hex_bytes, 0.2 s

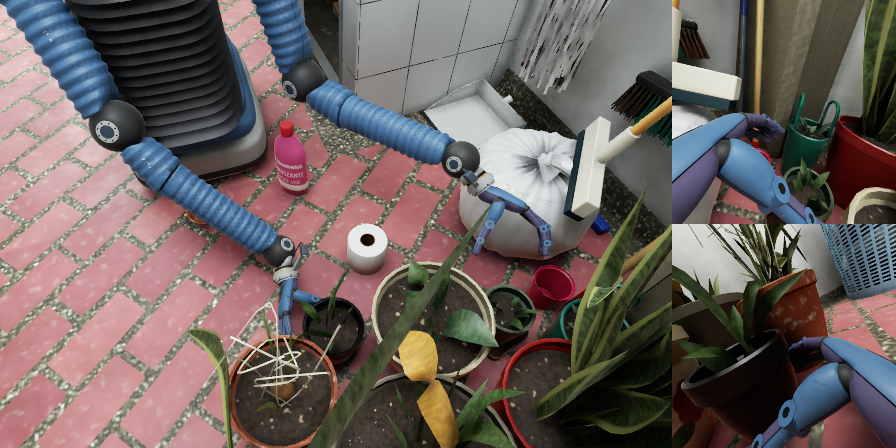R -38 1023 383, 78 32 -54, -53 -12 -84, 116, tips 15 -33 135, 23 117 138, 6 117 139, -11 118 134. L 383 831 490, 1 52 -85, -99 10 5, 116, tips 15 31 137, 23 -114 140, 6 -115 140, -10 -116 135. Camera 1080, 0 83 56, 100 0 0

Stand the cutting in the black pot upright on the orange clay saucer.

8177F68BF7E879B86F0008008008008008008008008008008008008007FC7FC7FB8018007FF000800800800800800800800800800800800800
